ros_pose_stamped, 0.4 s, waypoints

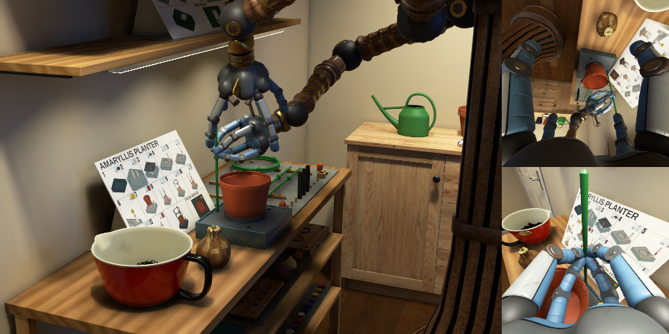R 637 331 239, 50 80 -33, 48 -57 -67, 1, tips 0 -15 177, 15 -1 179, 5 6 173, -7 -4 174. L 402 559 400, 13 -37 -92, 46 85 -28, 195, tips 0 110 179, 110 0 179, 0 -110 179, -110 0 179. Base. Camera -415 1949 775, 48 -83 -29, -86 -50 0
right_pose: {position: {x: 0.6367, y: 0.3311, z: 0.2395}, orientation: {x: -0.809, y: -0.093, z: -0.362, w: 0.453}}
right_gripper: {position: 0.0014}
right_thumb: {thumb_x: 0.0000, thumb_y: -0.0146, thumb_z: 0.1774}
right_index: {index_x: 0.0150, index_y: -0.0013, index_z: 0.1788}
right_middle: {middle_x: 0.0051, middle_y: 0.0064, middle_z: 0.1734}
right_ring: {ring_x: -0.0070, ring_y: -0.0045, ring_z: 0.1738}
left_pose: {position: {x: 0.4017, y: 0.5595, z: 0.3999}, orientation: {x: 0.220, y: 0.955, z: -0.170, w: 0.108}}
left_gripper: {position: 0.1954}
left_thumb: {thumb_x: 0.0000, thumb_y: 0.1096, thumb_z: 0.1788}
left_index: {index_x: 0.1099, index_y: -0.0001, index_z: 0.1793}
left_middle: {middle_x: 0.0000, middle_y: -0.1095, middle_z: 0.1790}
left_ring: {ring_x: -0.1099, ring_y: -0.0001, ring_z: 0.1791}
base: {forward: 0.0000, left: 0.0000, turn_left: 0.000}

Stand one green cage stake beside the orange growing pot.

right_pose: {position: {x: 0.6376, y: 0.3321, z: 0.2441}, orientation: {x: -0.814, y: -0.092, z: -0.358, w: 0.448}}
right_gripper: {position: 0.0000}
right_thumb: {thumb_x: 0.0000, thumb_y: 0.0196, thumb_z: 0.1502}
right_index: {index_x: -0.0345, index_y: 0.0000, index_z: 0.1326}
right_middle: {middle_x: 0.0003, middle_y: -0.0317, middle_z: 0.1361}
right_ring: {ring_x: 0.0330, ring_y: 0.0004, ring_z: 0.1348}
left_pose: {position: {x: 0.4046, y: 0.5610, z: 0.3985}, orientation: {x: 0.220, y: 0.955, z: -0.170, w: 0.108}}
left_thumb: {thumb_x: 0.0000, thumb_y: 0.1089, thumb_z: 0.1793}
left_index: {index_x: 0.1098, index_y: -0.0001, index_z: 0.1794}
left_middle: {middle_x: 0.0000, middle_y: -0.1095, middle_z: 0.1791}
left_ring: {ring_x: -0.1098, ring_y: -0.0001, ring_z: 0.1791}
base: {forward: 0.0001, left: -0.0001, turn_left: 0.000}
